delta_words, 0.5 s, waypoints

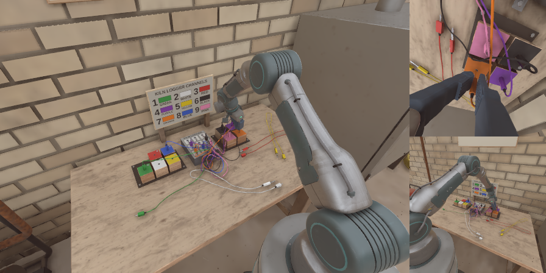R 166 651 863, 29 93 23, -53 -4 84, 10. Base. Camera 760, -2 64 77, 100 3 0

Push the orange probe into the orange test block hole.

R down 14 away 1 tipaway 0 open 15
